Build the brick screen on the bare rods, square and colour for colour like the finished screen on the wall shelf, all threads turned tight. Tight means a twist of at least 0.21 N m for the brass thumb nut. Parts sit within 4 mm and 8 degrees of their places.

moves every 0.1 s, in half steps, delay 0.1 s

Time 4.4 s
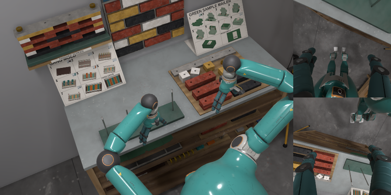C550 R564777469500600500427500432126t500425646i512574647m488574647e631741445 L478804447500600500574500567126t500575645i512426647m488426647e436760387

hold
R501492498e501486487 L500490500
R504474495502500501500e504460467 L503470499502500501500e505486498
R505454493503500503500e505434454 L504450495503500503500e513472495
R504446495503500503500e502422455 L502444494e520460489
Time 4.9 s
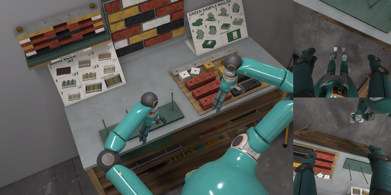C550 R564772468500600501427500432126t500425646i512574647m488574647e631738441 L478799447500600501574500567126t500575645i512426647m488426647e437758387

R503448497e496420459 L501446498502500501500e523454486
R499458502e490424467 L499460502e523464486
R495474507499500497500e485428474 L497482503499500497500e525474487
R492496509497500497500e480448485 L496504505495500496500e517494492
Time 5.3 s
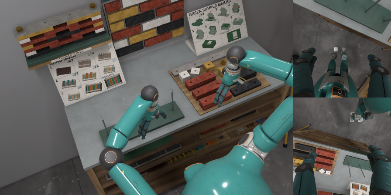C550 R565762468499600501427500432126t500425646i512574647m488574647e630721432 L479788447499600502574500567126t500575645i512426647m488426647e441749384

Re485476495 L496514505
R496508505498500499500
hold
hold
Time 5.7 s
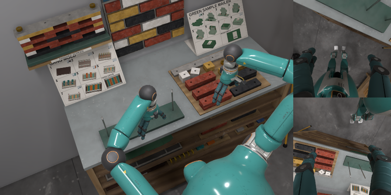C550 R563763469501600499427500432126t500425646i512574647m488574647e627714431 L478790447501600500574500568126t500575645i512426647m488426647e444749383

R503498497 L491496492500496500500
L478498486500488500500e485488480
L458498477500478500500e475480463
L443496465500470500500e464484452
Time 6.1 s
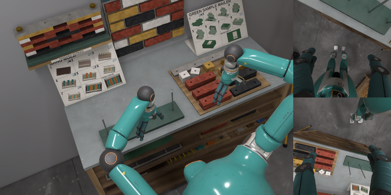C550 R564763469500600500427500432126t500425646i512574647m488574647e628714430 L475790445500600500570500572126t500575645i512426647m488426647e442748381

L428494449499460497500
L421498435498452495500
L416496422497442492500
L419496410496436489500
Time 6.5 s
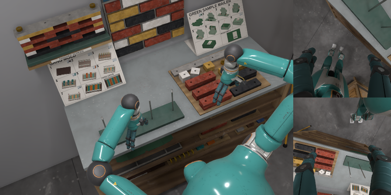C550 R564763469500600500427500432126t500425646i512574647m488574647e628714430 L459789434503600500543499590126t500575645i512426647m488426647e432746368

L429494402497432486500
L439490400497428481500
L453488401500424474500
L466486407505420469500e485502358
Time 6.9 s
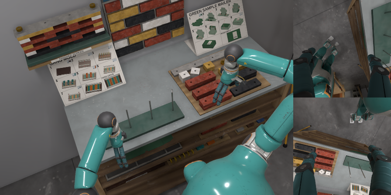C550 R564762469500600500427500432126t500425646i512574647m488574647e628714430 L445788413515599503492499600126t500575645i512426647m488426647e422748344

L475480422512420468500e498506359
L478472434517418466500
L478462451527418464500
L472454464534420467500
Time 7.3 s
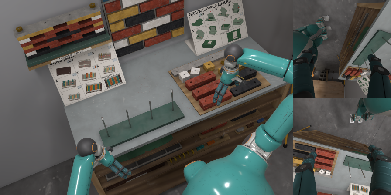C550 R564762469500600500427500432126t500425646i512574647m488574647e628714430 L440783397531591528436499577126t500575645i512426647m488426647e421749313

L463444475541424470500
L451434481546426474500
L441426481549430482500
L434420476551434487500
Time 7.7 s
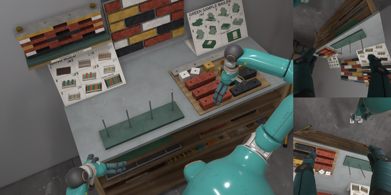C550 R564762469500600500427500432126t500425646i512574647m488574647e628714430 L430770393520570569404499529126t500575645i512426647m488426647e432749285

L432418471550442495500
L434422465546448500500e568500438
L442430464540456502500e558504451
L450440463534464506500
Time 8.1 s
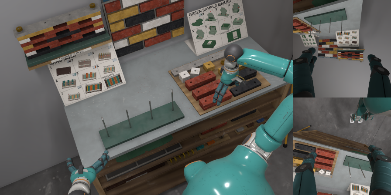C550 R564763469500600500427500432126t500425646i512574647m488574647e628714430 L415752387488541591401500487126t500575645i512426647m488426647e448747268

L465454470524474506500
L480470481515484505500
L491486492
L496498498502498501500
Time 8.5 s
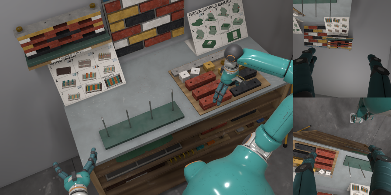C550 R564762469500600500427500432126t500425646i512574647m488574647e628714430 L409743382471525592405500470126t500575645i512426647m488426647e457747262

hold
hold
B501500500
B507497500
B518492499
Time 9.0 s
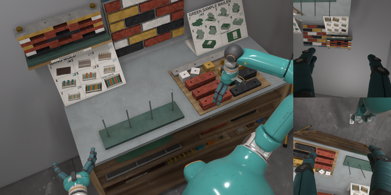C550 R564762469500600500427500432126t500425646i512574647m488574647e628714430 L408743382471525592405500470126t500575645i512426647m488426647e457747262

B531487498
B543482497
B551479497
B556477496
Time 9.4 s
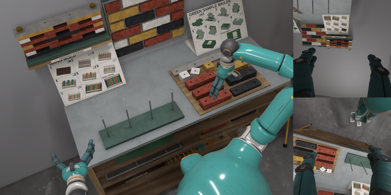C550 R560762480500600500426500432126t500425646i512574647m488574647e624714442 L404743394471524593405500470126t500575645i512426647m488426647e452747275

B557476496
B555477496
B549479497
B541482498
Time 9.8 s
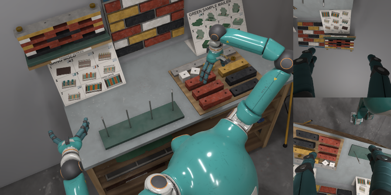C550 R552763506500600500426500433126t500425646i512574647m488574647e616714466 L395743421472525593404500471126t500575645i512426647m488426647e442747300

B531487498
L503498493 B519493499
hold
hold
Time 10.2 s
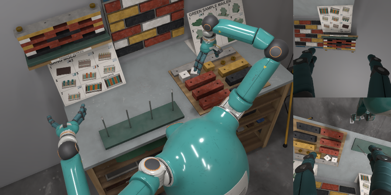C550 R548763521500600499425500434126t500425646i512574647m488574647e611714480 L390743437473525593404500472126t500575645i512426647m488426647e437747316

hold
hold
hold
hold
